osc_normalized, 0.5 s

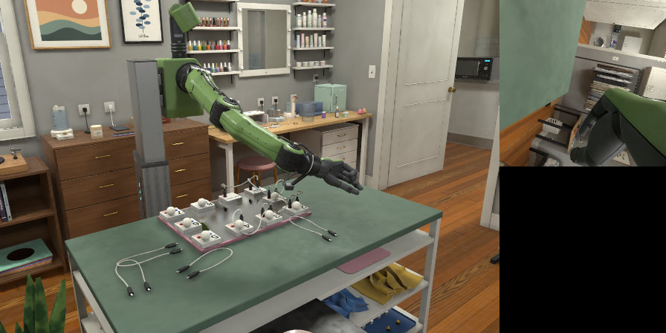R 356 -821 1003, 53 -72 -44, 81 59 0, 12, tips 15 28 125, 15 66 125, 6 43 74, -10 40 66. Base. Camera -352 -1713 1415, 37 88 -29, 92 -39 -2

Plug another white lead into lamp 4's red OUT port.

[0.016, 0.011, 0.003, 0.000, 0.000, 0.000, 0.75, 0.000, 0.000, 0.000, 0.000, 0.000, 0.000, 0.000, 0.000, 0.000, 0.000, 0.000, 0.000, -0.095, 0.001, -0.036]
